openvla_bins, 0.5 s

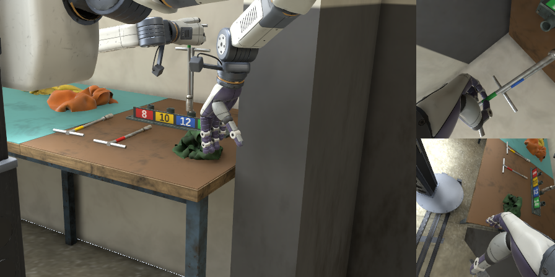R 33 14 1108, 23 97 -1, -57 14 81, 96, tips 15 -12 123, 21 106 124, 4 106 125, -13 107 122, -28 104 102. L -55 -306 1495, -6 -25 97, -100 -4 -7, 0, tips 18 -36 106, 19 -54 108, 7 -45 63, -10 -43 56, -22 -41 51. Camera 439, 3 -96 -29

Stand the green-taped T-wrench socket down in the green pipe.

128 128 128 128 128 128 255 128 128 128 128 128 128 128 128 128 128 128 128 128 128 128 184 131 131 125 128 127 1 128 128 128 128 128 128 128 128 128 128 128 128 128 128 128
